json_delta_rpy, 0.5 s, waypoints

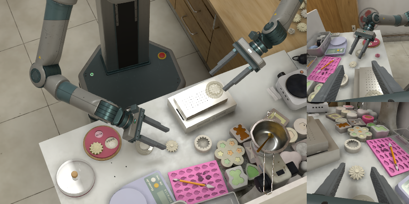R 638 -60 816, 39 73 -56, 88 -48 0, 64. L 554 179 992, 22 -85 -49, -97 -25 0, 70. Base. Camera 1384 -390 2545, -46 17 -87, 32 95 2

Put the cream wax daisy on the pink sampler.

{"right": {"position": {"x": 4.8, "y": 8.7, "z": -11.0}, "grip": 0.58}, "left": {"position": {"x": -0.1, "y": 0.1, "z": 0.0}}, "base": {"forward": -0.1, "left": 0.2, "turn_left": 0.0}}
